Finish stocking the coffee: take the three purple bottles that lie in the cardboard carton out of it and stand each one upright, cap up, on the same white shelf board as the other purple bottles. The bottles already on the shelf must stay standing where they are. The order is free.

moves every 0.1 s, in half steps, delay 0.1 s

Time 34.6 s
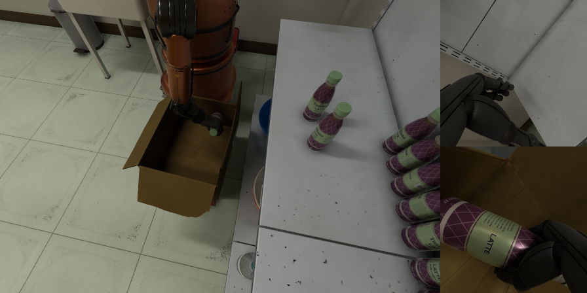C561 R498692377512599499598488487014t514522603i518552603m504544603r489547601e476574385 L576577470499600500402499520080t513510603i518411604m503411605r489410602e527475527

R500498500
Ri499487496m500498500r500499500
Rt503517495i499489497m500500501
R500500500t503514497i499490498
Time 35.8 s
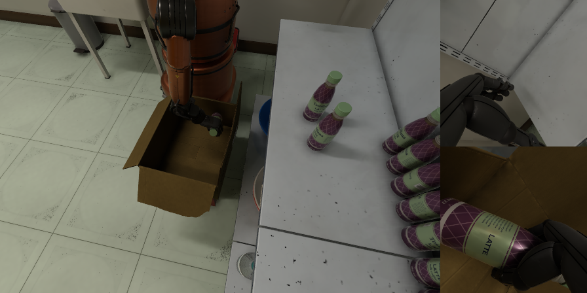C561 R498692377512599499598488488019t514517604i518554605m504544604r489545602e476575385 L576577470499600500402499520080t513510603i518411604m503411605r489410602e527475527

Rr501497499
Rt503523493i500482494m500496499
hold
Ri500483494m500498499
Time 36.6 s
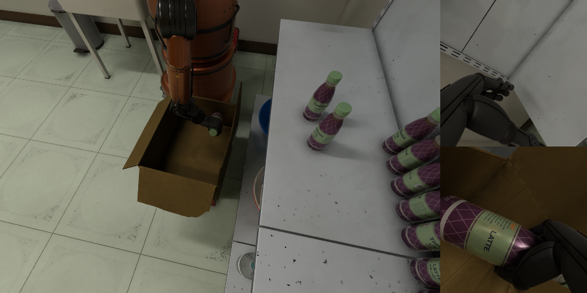C561 R498692377512599499598488488007t515524603i517550604m503537601r490542601e476575385 L576577470499600500402499520080t513510603i518411604m503411605r489410602e527475527

R476402494489486494500
R476396499489484494500
R478394502488484493500
R482394504488484493500
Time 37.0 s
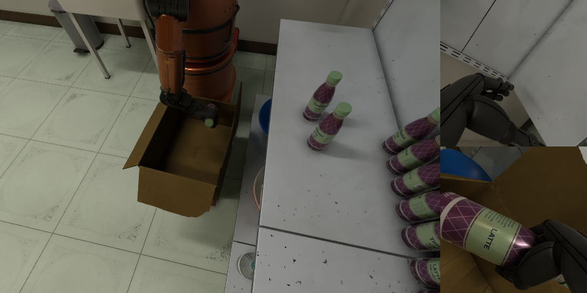C561 R493673375516598492599484499007t514524602i519550604m503537601r490542601e474557380 L576577470499600500402499520080t513510603i518411604m503411605r489410602e527475527

R488394505488486493500
R498392508486484493500
R506394510485484494500
R518396509483484493500
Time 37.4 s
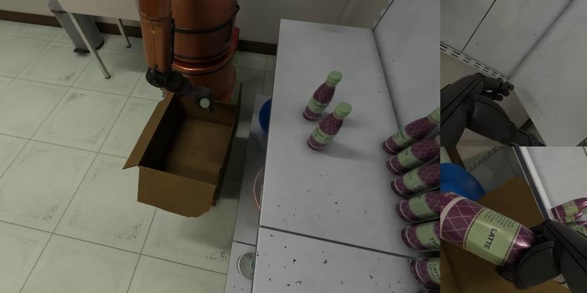C561 R491649376523596483597479513007t514524602i519550604m503537601r490542601e472536379 L576577470499600500402499520080t513510603i518411604m503411605r489410602e527475527

R533400511483484493500t504518494
R545406510483484493500
R556414509481482492500
R565420509482482491500
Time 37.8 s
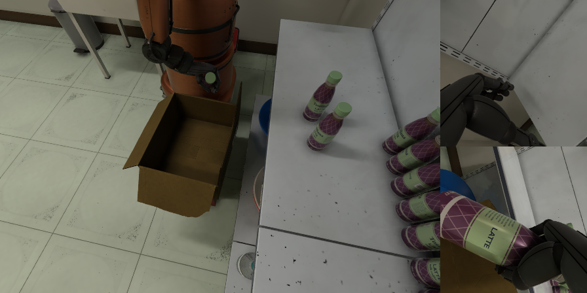C561 R498627378530592473594478527006t515524602i519550604m503537601r490542601e474515385 L576577470499600500402499520080t513510603i518411604m503411605r489410602e527475527

R575426508482484491500
R582434507481484492500
R588444505481484492500
R592454506482484491500
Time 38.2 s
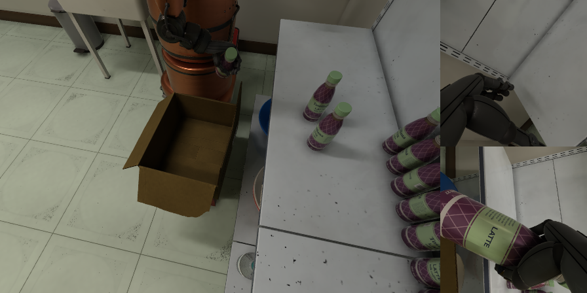C561 R515610379539585464588477542006t516525602i519550604m503537601r490542601e479501392 L576577470499600500402499520080t513510603i518411604m503411605r489410602e527475527

R597462506482484491500
R599468505481486492500
R599472505480486492500
R601476506480486492500
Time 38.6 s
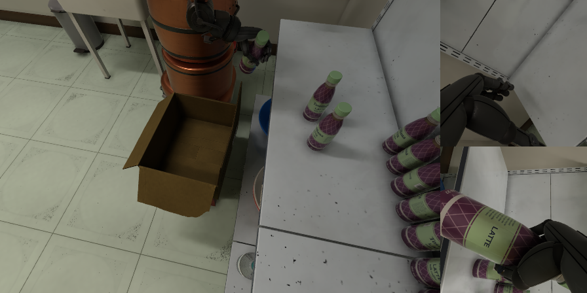C561 R536602380549576458580479556006t516525602i519550604m503537601r490542601e486496396 L576577470499600500402499520080t513510603i518411604m503411605r489410602e527475527

R602482504481486492500
R602486504481486492500
R604490505480488492500
R604496505480488492500
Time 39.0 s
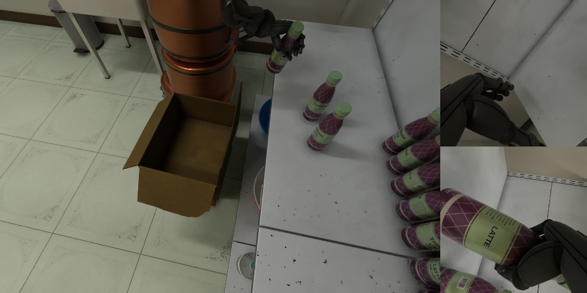C561 R560598380558566453572484567006t516525602i519549604m503537601r490542601e494498398 L576577470499600500402499520080t513510603i518411604m503411605r489410602e527475527

R599508500481488492500
R595520496481488492500
R575534490483490493500
R552546487487492495500
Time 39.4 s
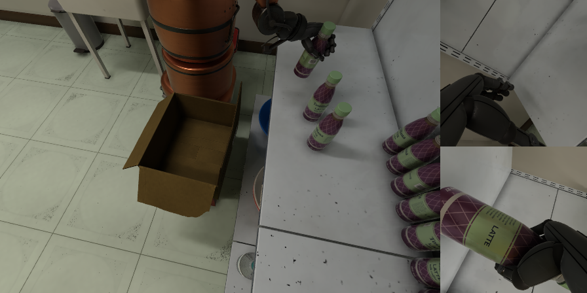C561 R582599380567554450565491576005t516525602i519549604m504537601r490542601e506506397 L576577470499600500402499520080t513510603i518411604m503411605r489410602e527475527

R525550491
R506544497498496499500
R498524499
hold
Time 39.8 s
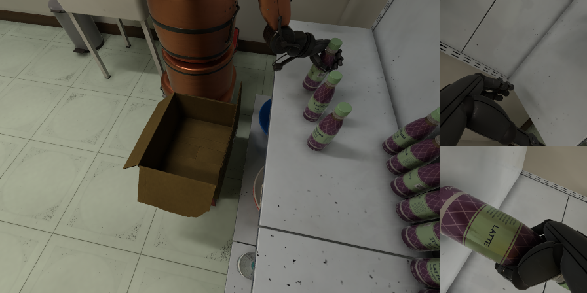C561 R590610378571550450561494579004t516525602i519548603m504537601r490542601e513518395 L576577470499600500402499520080t513510603i518411604m503411605r489410602e527475527

hold
hold
hold
hold
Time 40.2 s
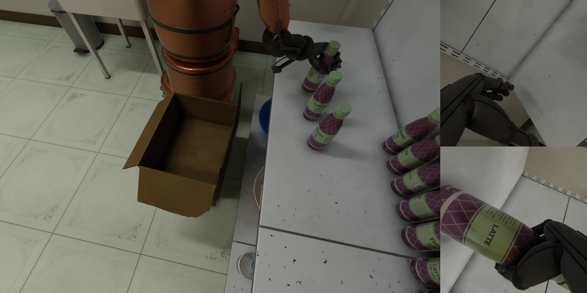C561 R590611378571549450560494579004t516525602i519548603m504537601r490542601e513519395 L576577470499600500402499520080t513510603i518411604m503411605r489410602e527475527

hold
R497496501
hold
hold
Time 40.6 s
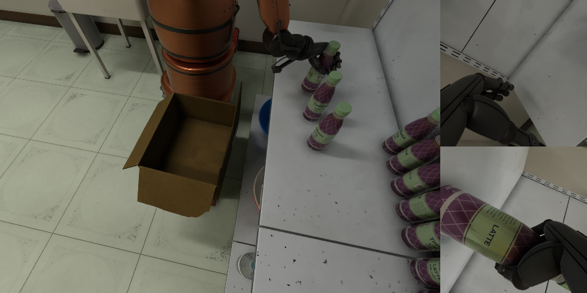C561 R590611378571550450561494579004t516526602i519548603m504537601r490542601e513519395 L576577470499600500402499520080t513510603i518411604m503411605r489410602e527475527

hold
R498500504500500500500
R495502506496500495500
R492504507493500492500
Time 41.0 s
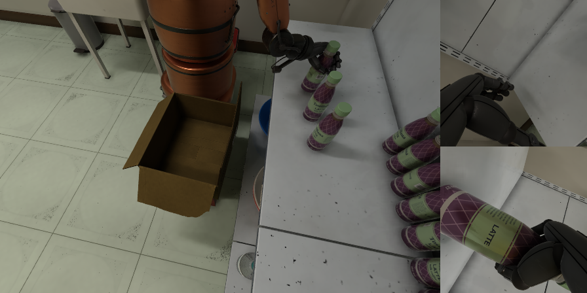C561 R590611378571549450561494579004t516526602i519548603m504537601r490542601e513519395 L576577470499600500402499520080t513510603i518411604m503411605r489410602e527475527

R492506507493500492500
R493504505493500492500
R493506505
R496508503498500499500
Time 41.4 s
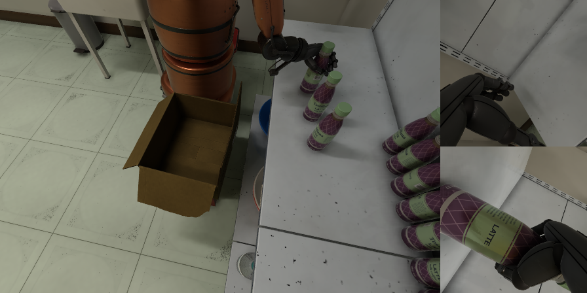C561 R588612379574542447560494580004t516526602i519548603m504537601r490542601e513521394 L576577470499600500402499520080t513510603i518411604m503411605r489410602e527475527

R499508502
R500508500t501516496
R500498500
hold
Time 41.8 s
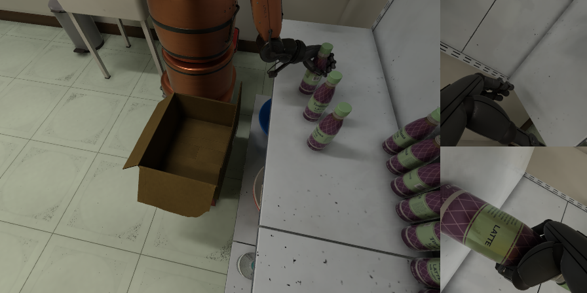C561 R588613380574541447560495580004t515526602i518547603m504537601r490542601e513523393 L576576471499600500402499520080t513510603i518411604m503411605r489410602e527475527

R499498502
R499498502
hold
hold
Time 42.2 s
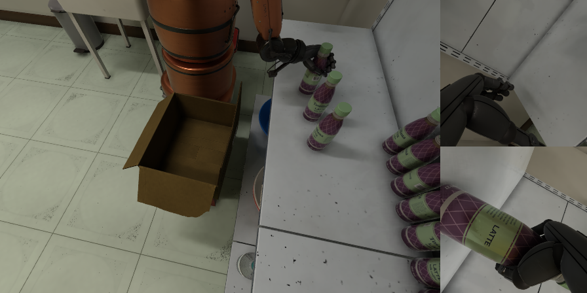C561 R588613380574541447560495580004t515526602i519547603m504537601r490542601e513522394 L576577470499600500402499520080t513510603i518411604m503411605r489410602e527475527

Rt502514496i498489496
Rt501506499i499495499
Rt500499500i501501500m500501500r500501500
Rt500497500i501502500m500503500r500503500
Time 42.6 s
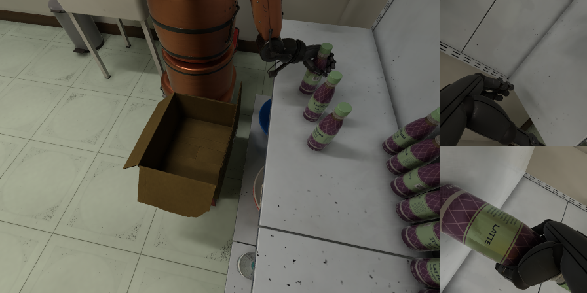C561 R588613380574541447560495580005t515525602i517548603m504537601r490542601e513522394 L576577470499600500402499520080t513510603i518411604m503411605r489410602e527475527

Rt500497500i501503500m499505501r500505500
Rt499487501i500515501m498524503r500519501
Rt498472501i501530501m499536504r500532502
Rt498466498i499535500m499538503r499536501
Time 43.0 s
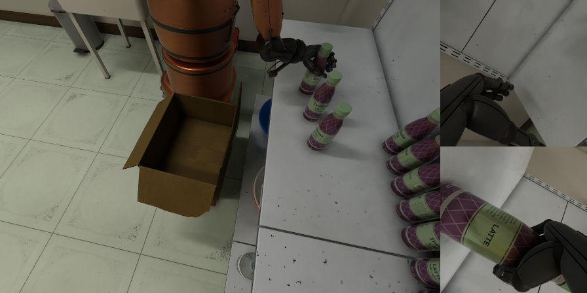C561 R588613380574541447560495580019t515518603i519555604m502546602r490550601e513522394 L576577470499600500402499520080t513510603i518411604m503411605r489410602e527475527

Rt499481499i499520500m500522502r500525500
Rt499494499m501514499r500513499
Rt500502501i499500500m502507499r500505499
Rt500502501
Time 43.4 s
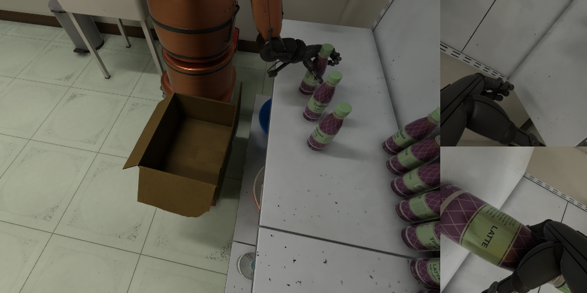C561 R588613380574541447560495580080t513489603i518586605m502582606r490585603e513522394 L576577470499600500402499520080t513510603i518411604m503411605r489410602e527475527

hold
Rm500501500
hold
hold
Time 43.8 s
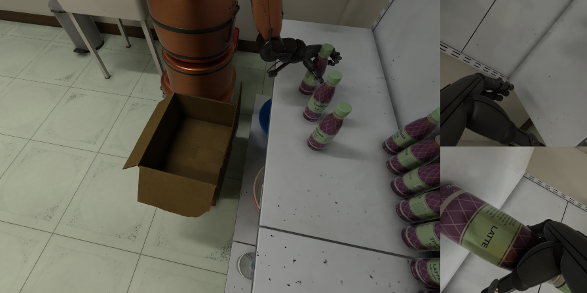C561 R588613380574541447560495580080t513491604i518587605m503587605r490587602e513522394 L576577470499600500402499520080t513510603i518411604m503411605r489410602e527475527

R482490513
R461480527
R446470537
R437464546
